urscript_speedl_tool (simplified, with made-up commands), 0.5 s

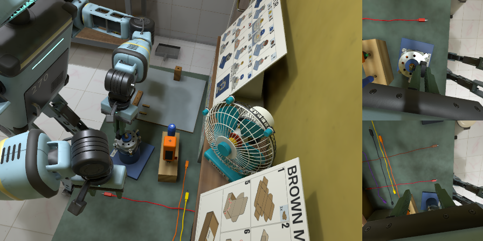R -134 652 233, 0 100 -1, -100 0 7, 58. L -150 760 498, -8 98 -17, -92 -1 39, 11. Base. Camera 943, 7 81 59, 100 -9 0

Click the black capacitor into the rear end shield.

right: speedl(in_tool([0.000, 0.000, 0.000, 0.00, 0.00, 0.00]), a=5)
right: rq_move(121)
left: speedl(in_tool([-0.005, 0.000, 0.024, 0.00, 0.00, 0.00]), a=5)
left: rq_move(241)
set_base([0.000, 0.000, 0.000])
